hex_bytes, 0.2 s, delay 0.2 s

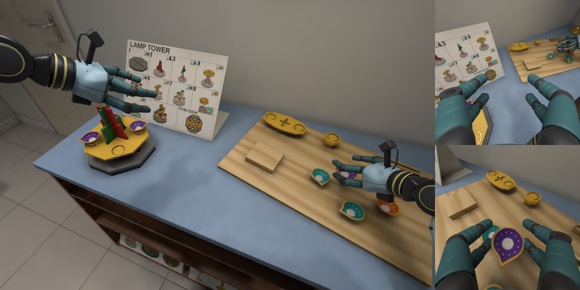R 362 457 369, -21 57 79, 97 0 26, 47, tips 19 -31 131, 19 32 131, -19 32 131, -19 -32 131. L -179 256 422, 65 57 50, 60 1 -80, 64, tips 19 40 131, 19 -40 131, -19 -40 131, -19 40 131. Base. Head 3 45. Camera 1352, 0 71 71, 100 0 0

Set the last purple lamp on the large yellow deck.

7FF8048078008008009368008008008008008008008008008008008008048028058008008006E8800800800800800800800800800800800800801803848800800
